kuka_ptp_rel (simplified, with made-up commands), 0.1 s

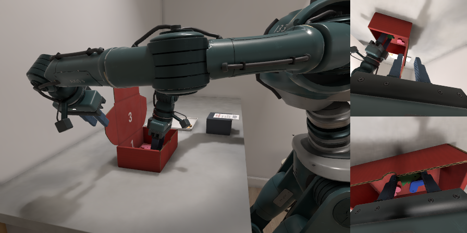R joints 89 3 -114 82 80 -63 84, 477 36 32, 20 1 -98, 0 100 1, 57. L joints 84 37 -88 53 133 -78 -81, 590 193 175, -5 -71 -70, 100 -2 -5, 28. Torso joints 421. Base. Camera 223 740 362, 25 -93 -27, -97 -26 0

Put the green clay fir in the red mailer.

R: PTP_REL {A1 -0.47, A2 -0.15, A3 -0.19, A4 -0.36, A5 -0.28, A6 0.23, A7 0.02}
R: GRIP(68.1)
